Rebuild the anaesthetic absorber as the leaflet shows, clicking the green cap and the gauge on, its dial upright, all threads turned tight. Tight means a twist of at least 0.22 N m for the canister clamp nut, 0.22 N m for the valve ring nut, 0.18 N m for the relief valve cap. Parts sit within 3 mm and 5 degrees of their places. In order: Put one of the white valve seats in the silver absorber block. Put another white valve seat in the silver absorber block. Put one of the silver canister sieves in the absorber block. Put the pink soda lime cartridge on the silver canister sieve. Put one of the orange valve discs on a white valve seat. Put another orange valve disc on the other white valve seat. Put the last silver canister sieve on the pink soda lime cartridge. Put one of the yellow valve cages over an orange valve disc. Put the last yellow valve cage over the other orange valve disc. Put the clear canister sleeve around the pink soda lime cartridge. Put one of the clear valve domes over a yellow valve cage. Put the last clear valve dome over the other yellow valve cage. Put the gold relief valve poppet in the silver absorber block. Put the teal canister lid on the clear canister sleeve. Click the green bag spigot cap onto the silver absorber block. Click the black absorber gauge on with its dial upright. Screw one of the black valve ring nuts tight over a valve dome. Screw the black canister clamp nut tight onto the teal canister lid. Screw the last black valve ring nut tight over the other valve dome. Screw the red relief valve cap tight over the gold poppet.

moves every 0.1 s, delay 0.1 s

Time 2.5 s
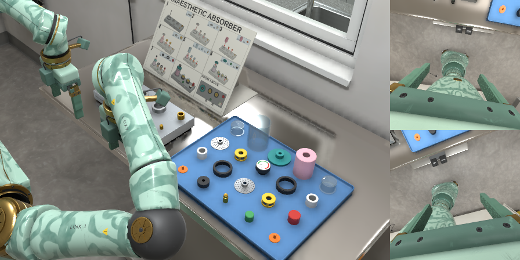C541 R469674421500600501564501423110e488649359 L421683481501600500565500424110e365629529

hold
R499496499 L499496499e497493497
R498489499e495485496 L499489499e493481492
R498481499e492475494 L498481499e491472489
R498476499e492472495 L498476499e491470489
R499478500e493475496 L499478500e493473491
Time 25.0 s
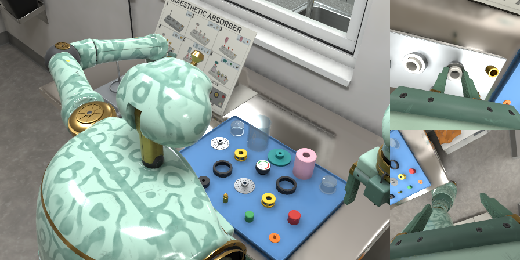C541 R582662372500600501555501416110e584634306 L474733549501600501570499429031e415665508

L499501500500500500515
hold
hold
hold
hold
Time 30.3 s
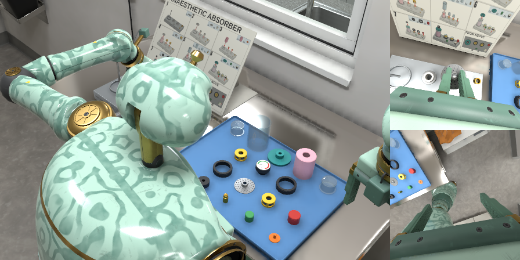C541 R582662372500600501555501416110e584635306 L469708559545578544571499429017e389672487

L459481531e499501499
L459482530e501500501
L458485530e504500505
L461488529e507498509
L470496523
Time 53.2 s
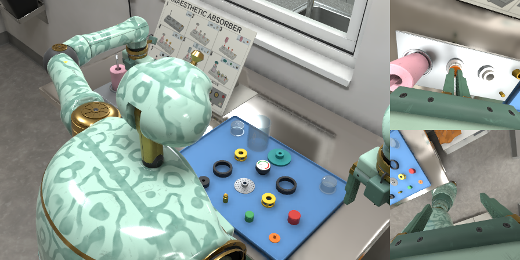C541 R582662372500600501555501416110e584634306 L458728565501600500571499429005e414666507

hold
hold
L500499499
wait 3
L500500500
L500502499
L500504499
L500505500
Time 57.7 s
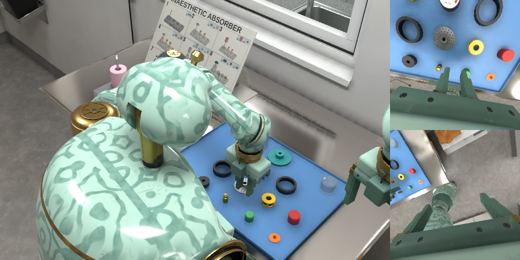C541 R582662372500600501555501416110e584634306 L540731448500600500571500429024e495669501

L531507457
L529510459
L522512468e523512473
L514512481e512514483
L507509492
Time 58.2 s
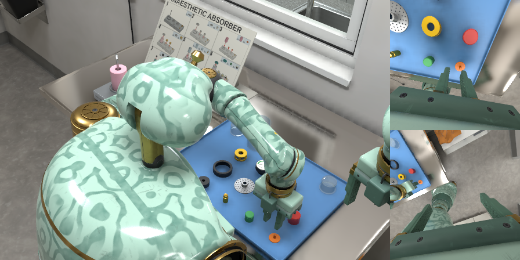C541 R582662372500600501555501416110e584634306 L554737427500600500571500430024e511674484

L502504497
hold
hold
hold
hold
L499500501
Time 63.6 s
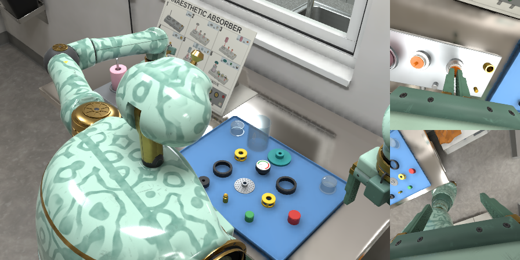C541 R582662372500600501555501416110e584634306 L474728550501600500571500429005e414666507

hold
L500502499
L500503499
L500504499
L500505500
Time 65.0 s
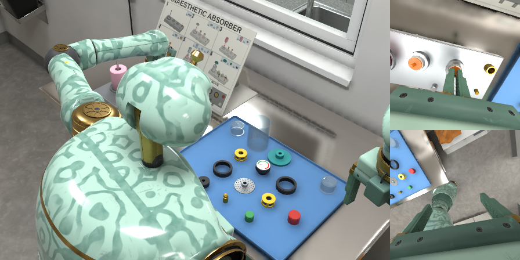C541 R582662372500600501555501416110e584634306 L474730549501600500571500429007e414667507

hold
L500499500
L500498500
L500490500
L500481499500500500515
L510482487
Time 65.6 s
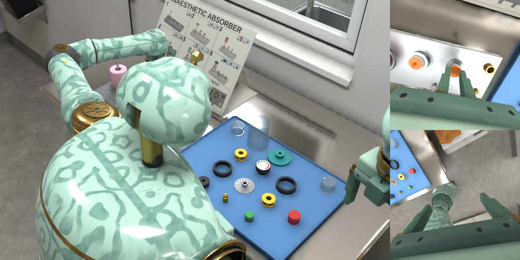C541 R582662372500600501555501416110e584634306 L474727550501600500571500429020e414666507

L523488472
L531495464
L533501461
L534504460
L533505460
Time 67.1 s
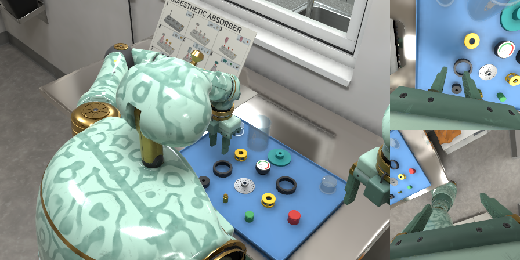C541 R582662372500600501555501416110e584634306 L525731489500600500571500429035e460671515

L530511463
L527513467
L520513477
L510512487499500499500
L503507495
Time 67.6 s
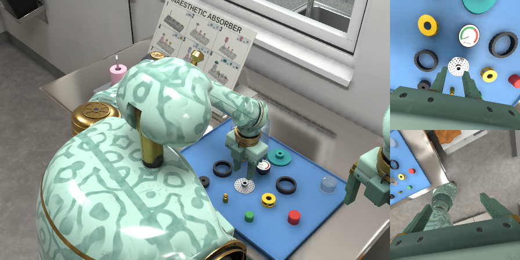C541 R582662372500600501555501416110e584634306 L539738472500600500571500429035e477675510

L500502499
L500500500500500499500
hold
L500500500
L499507500
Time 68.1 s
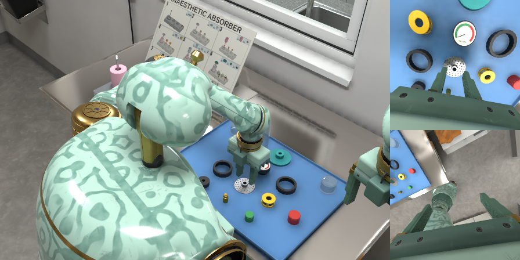C541 R582662372500600501555501416110e584634306 L540739471501600500571499429035e477676510

L499515500
L499516500
L499512500
L500506500
hold
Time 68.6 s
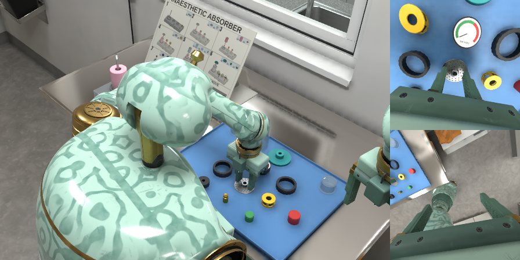C541 R582662372500600501555501416110e584634306 L539746471501600500571499429035e477680509

hold
L499500500500500500472
hold
hold
hold
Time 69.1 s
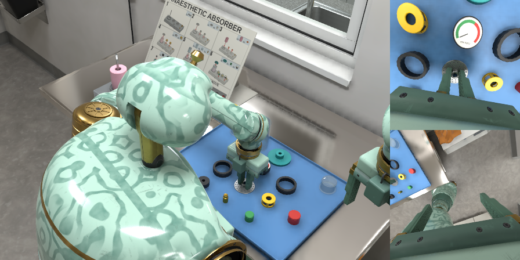C541 R582662372500600501555501416110e584634306 L539746471501600500571499430017e477680509

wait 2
L498488502
L494477506
L485469515
L476467524
L470470531
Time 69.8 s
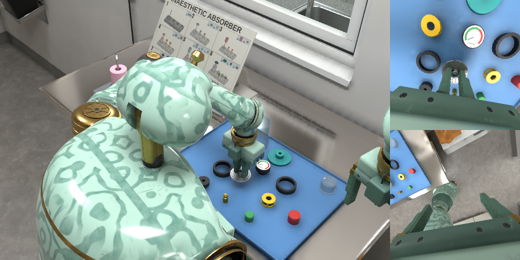C541 R582662372500600501555501416110e584634306 L533734478502600500571499429017e468672513

L467476535
L466480536
L465483537
L464485538
L464486539
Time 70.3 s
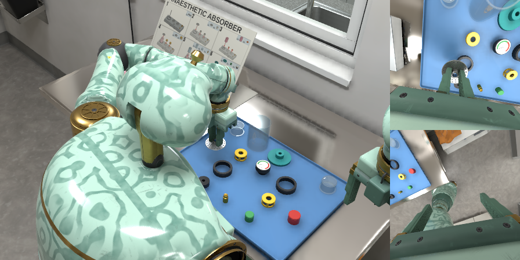C541 R582662372500600501555501416110e584634306 L515723498502600500571499429017e443666515

L463487539
L463487538
L464487538
L464487539
L464487539
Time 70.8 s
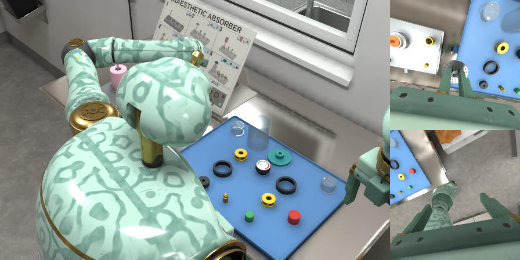C541 R582662372500600501555501416110e584634306 L495716519502600500571499429017e422665511

L464487538
L464487538
L464487538
L463487538
L464487538
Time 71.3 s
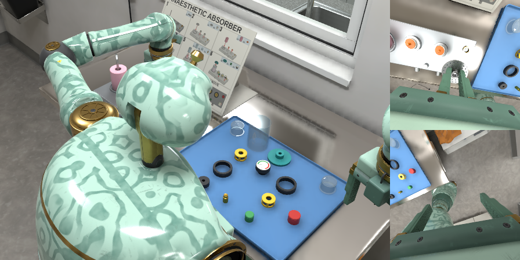C541 R582662372500600501555501416110e584634306 L475709540502600499571498429017e411664506

L464487538
L464487538
L464487538
L464487539
L464488539
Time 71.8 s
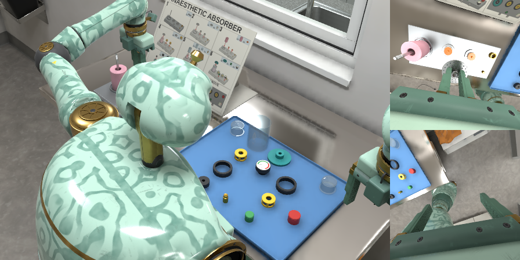C541 R582662372500600501555501416110e584634306 L455702561502600499571498429017e410663505

L465490538
L466493537
L470497533
L479502523
L488506513
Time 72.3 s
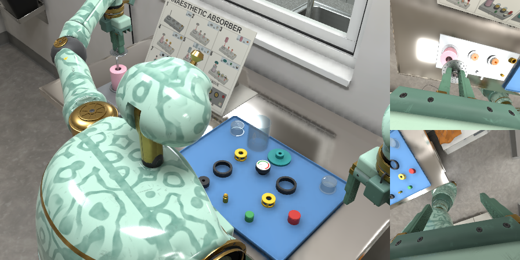C541 R582662372500600501555501416110e584634306 L439700579503600499571498429017e421662510

L494504506
hold
hold
hold
L500500499
L501502499
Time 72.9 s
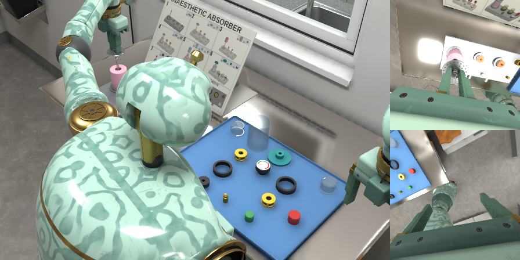C541 R582662372500600501555501416110e584634306 L437701580502600500571499429017e422662511

L501504499
L500504499
L500504500
L500505500
L500505499
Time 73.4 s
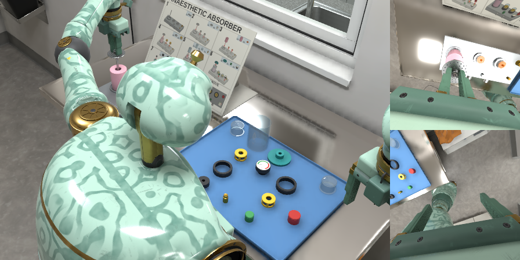C541 R582662372500600501555501416110e584634306 L438703580502600500571499429017e421663511

L499505499
L499503500
hold
hold
hold
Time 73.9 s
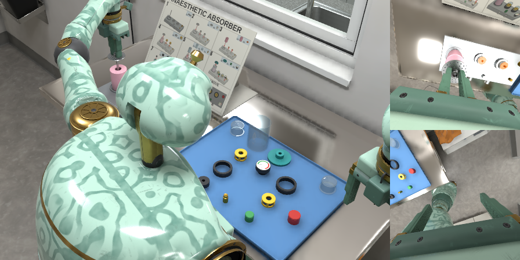C541 R582662372500600501555501416110e584634306 L438705580502600500571499429017e421663510

L500499499
hold
L500504500
L500510500
L500516500
L499521499
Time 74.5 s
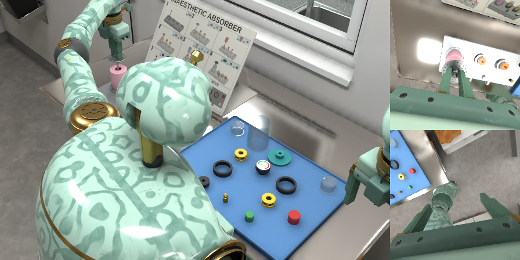C541 R582662372500600501555501416110e584634306 L438709580501600500571499429017e420664510

L500520499
L500516500
L500510500
L500506500
hold
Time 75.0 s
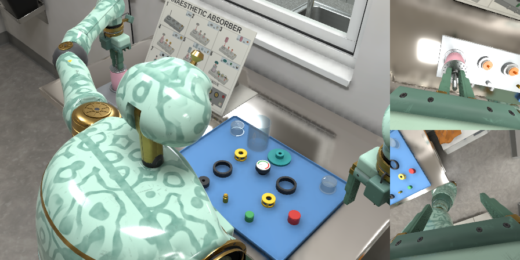C541 R582662372500600501555501416110e584634306 L438718580502600500571499429017e419666510

L500501499
hold
hold
L500500500
hold
hold
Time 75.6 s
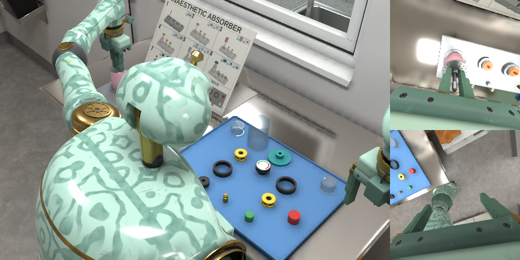C541 R582662372500600501555501416110e584634306 L438718580502600500571499429017e419666510

hold
L500500500500500500515
hold
hold
hold
L499497499
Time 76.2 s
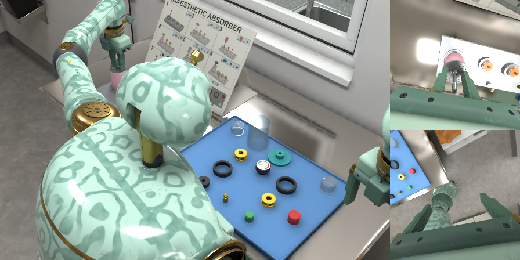C541 R582662372500600501555501416110e584634306 L438718580502600500571499429032e419666510

L499488499
L500476500
L500462500
L503454497500500500524
L514458488
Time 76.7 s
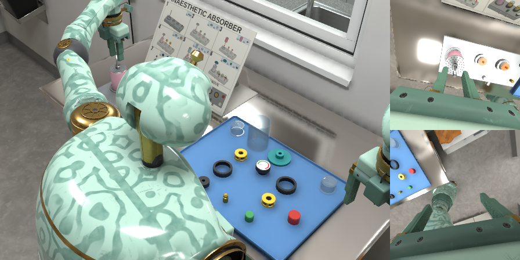C541 R582662372500600501555501416110e584634306 L438702580502600500571499429042e421663510

L525469480500500500500
L534485473
L539499469500500499500
L540509467500500499500
L541513467500500499500
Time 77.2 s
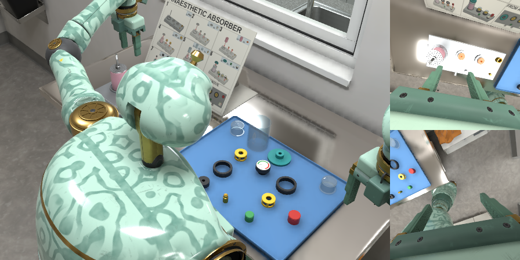C541 R582662372500600501555501416110e584634306 L456696566502600502571500429056e415663508

L541515467500500499500
L540516467500500498500
L540517468
L540517468
L540517468500500499500
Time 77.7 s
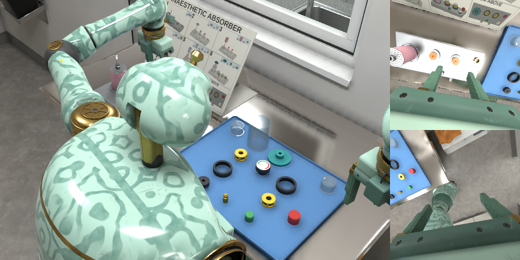C541 R582662372500600501555501416110e584634306 L478704548504600503571500429056e416664508

L541517467500500498500
L540517467e516501507
L539516468500500499500
L540516469501500499500
L540517468
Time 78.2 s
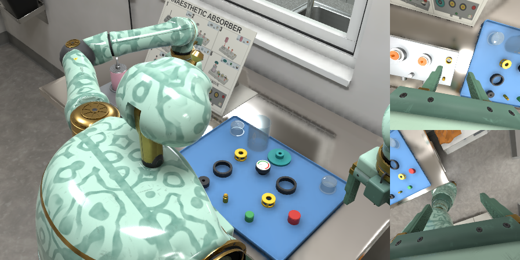C541 R582662372500600501555501416110e584634306 L500713531505600505571500430056e427666512

L540516468500501498500
L539516469501501498500
L539516469
L539517469501500499500
L538520469501500498500
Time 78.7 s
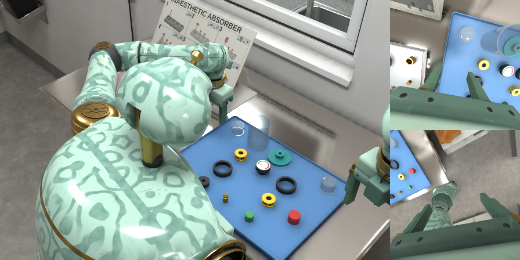C541 R582662372500600501555501416110e584634306 L523723514506600506571500429056e446670515

L536522471
L532525474
L527525479
L516521487501500498500
L507515495
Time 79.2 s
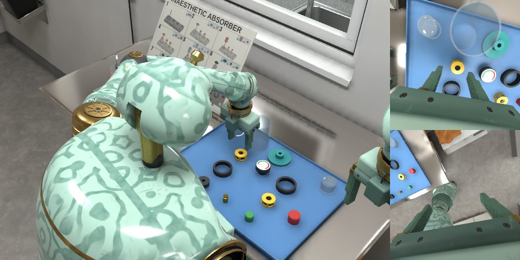C541 R582662372500600501555501416110e584634306 L538735501508599507571499429056e463677513

L501508498500500499500
hold
hold
L500501501
L499509501
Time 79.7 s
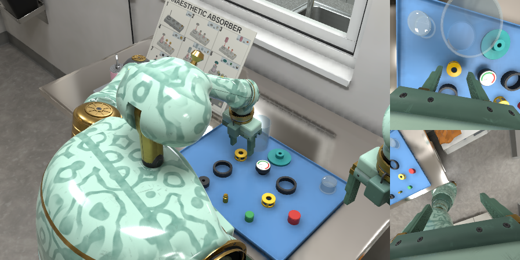C541 R582662372500600501555501416110e584634306 L539738501509599507571499429056e463679513

L498517501
L499518501
L500515500
L500508500
hold
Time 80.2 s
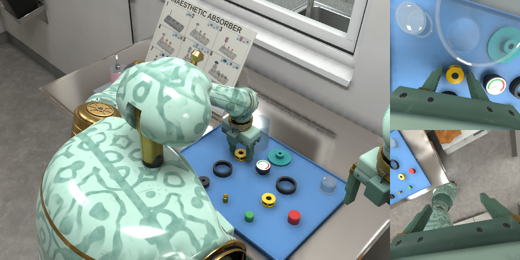C541 R582662372500600501555501416110e584634306 L539746501509599507571499429056e463683512

hold
L499499499500500500469
hold
hold
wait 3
L496490503
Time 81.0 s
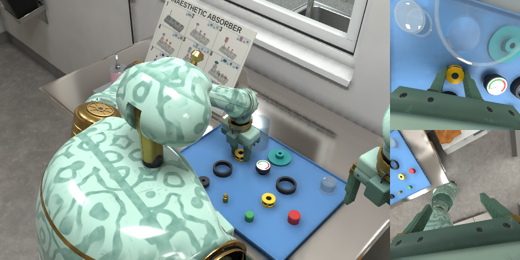C541 R582662372500600501555501416110e584634306 L539746501509599507571499429037e463683512

L490479508
L478474517
L468475525
L462479530
L460483532
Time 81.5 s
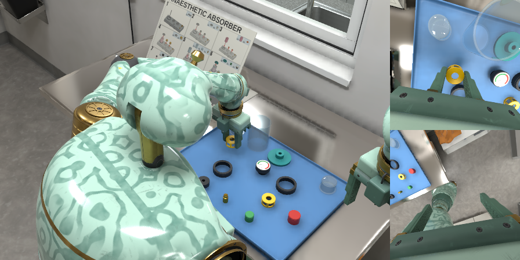C541 R582662372500600501555501416110e584634306 L528735510509599507571499429037e448676515

L459485532
L459487532
L458489532
L458490533
L458490533
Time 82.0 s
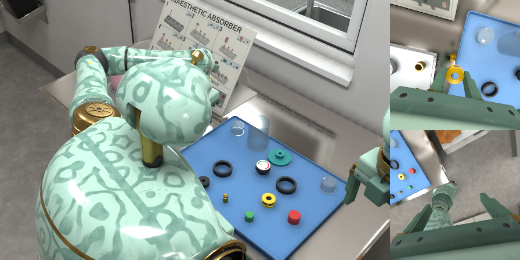C541 R582662372500600501555501416110e584634306 L505727528509599507571499429037e426670512

L459490533
L459490532
L458489532
L458490532
L459492533
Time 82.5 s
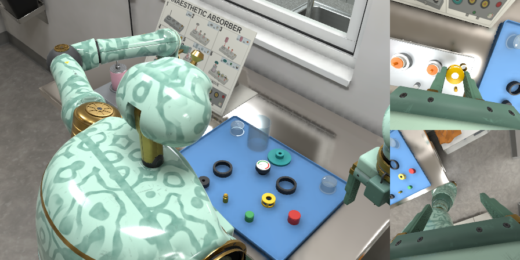C541 R582662372500600501555501416110e584634306 L482722546509599507571498429037e412666506

L459494533
L459498532
L463506529
L469514524
L482518513
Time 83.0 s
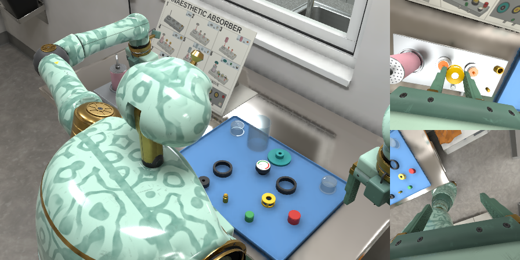C541 R582662372500600501555501416110e584634306 L461722563509599507571498429037e408665504

L494516504
L500509500
hold
hold
hold
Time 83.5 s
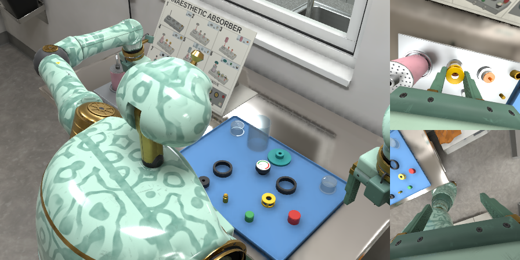C541 R582662372500600501555501416110e584634306 L458728566509599508571499429037e408665504

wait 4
L500499499
hold
hold
L500500500
L500501500
L500503499
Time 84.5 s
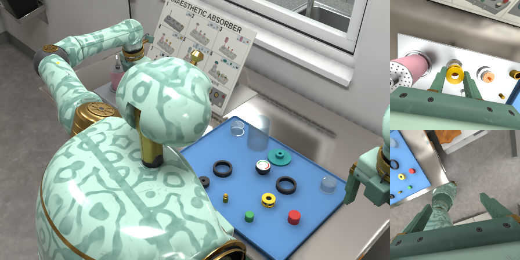C541 R582662372500600501555501416110e584634306 L458728565509599507571499429037e408665504

L500504499
L499505500
L499505500
L500505500
L500505500
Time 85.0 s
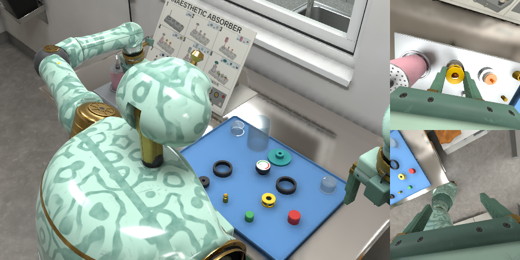C541 R582662372500600501555501416110e584634306 L458731565509599507571499429037e409666504

L500505500
L500505499
L500504499
hold
hold
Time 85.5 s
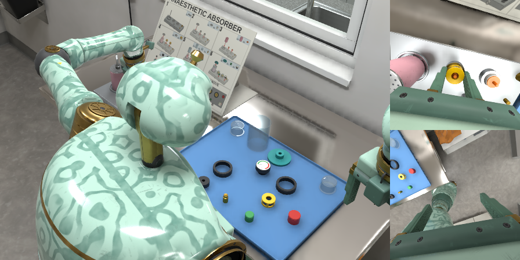C541 R582662372500600501555501416110e584634306 L458733565509599508571499429037e409666504

L500501500500500500515
hold
hold
hold
L500495500
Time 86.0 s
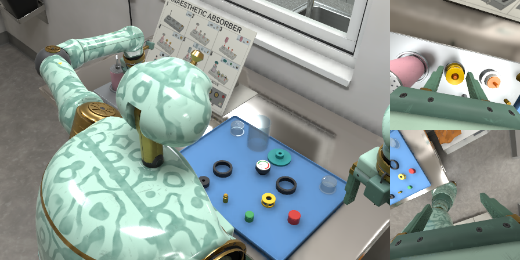C541 R582662372500600501555501416110e584634306 L458734565509599507571499429052e409666505

L499484500
L502475496
L509469489
L518471480500500500504
L527484469
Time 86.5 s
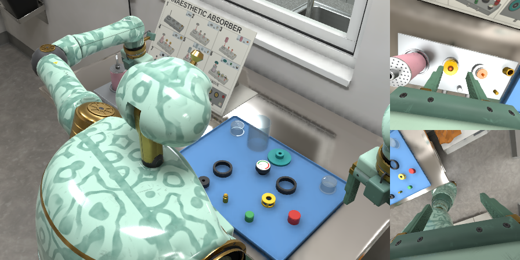C541 R582662372500600501555501416110e584634306 L462721561509599508571499429056e407664503

L533496462499500501500
L535501460498500501500
L536503460498500501500
L535505460
L536506460
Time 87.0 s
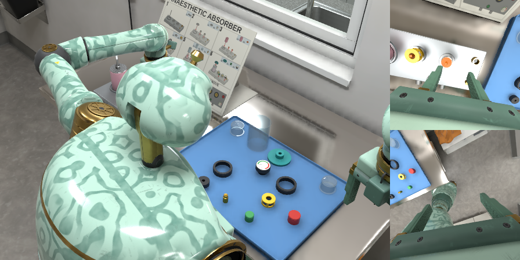C541 R582662372500600501555501416110e584634306 L481721539507600507571500429056e410665505

L535506460498500501500e520506511
L535505459e525505512
L535504460
L535505460499500500500
L535505461498500501500
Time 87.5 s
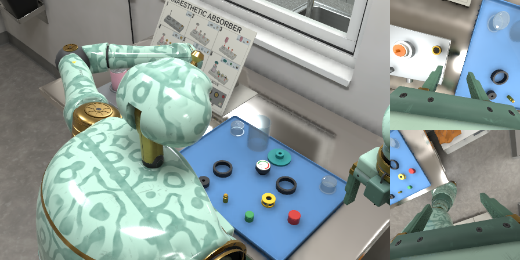C541 R582662372500600501555501416110e584634306 L500724517506600505571500430056e424669511

L535505461
L535505460
L534505460499501500500
L534505461
L534505461498500501500
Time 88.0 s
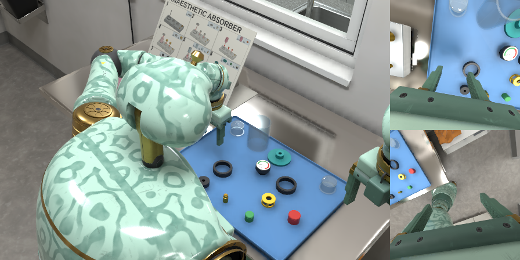C541 R582662372500600501555501416110e584634306 L520727496504600504571500429056e448673515

L535505460
L535505460
L534505460499500500500
L534505461
L535507461499500500500
